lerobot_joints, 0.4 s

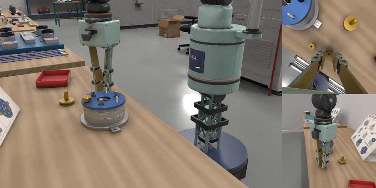R joints -19 47 104 0 29 -10, 762 247 879, 0 0 -100, 48 -88 0, 23. Torso joints 163. Camera 1084 1135 1231, -44 -82 -37, -88 48 -1
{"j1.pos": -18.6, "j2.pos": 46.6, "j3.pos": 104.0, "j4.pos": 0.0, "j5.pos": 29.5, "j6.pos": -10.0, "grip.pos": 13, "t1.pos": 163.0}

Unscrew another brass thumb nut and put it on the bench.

{"j1.pos": -18.6, "j2.pos": 46.7, "j3.pos": 104.0, "j4.pos": 0.2, "j5.pos": 29.4, "j6.pos": -10.1, "grip.pos": 20, "t1.pos": 162.9}
